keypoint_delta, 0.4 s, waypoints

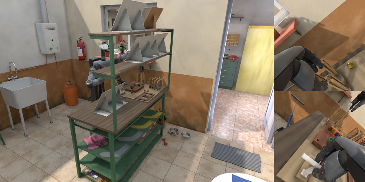R -217 830 2292, 0 100 -1, 48 1 88, 9, tips 17 31 123, 24 58 125, 6 56 125, -13 40 66. L 74 720 2691, 0 100 0, -48 0 -88, 32, tips 17 -23 124, 26 -71 125, 6 -71 125, -13 -40 67. Base. Camera 1857, 0 36 93, 100 0 0

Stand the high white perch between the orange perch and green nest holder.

R503466504505500508496500492t502521493i499492497m500492495r500500497 L500500500502500504498500496t500500499i500500499m500500499r500500500
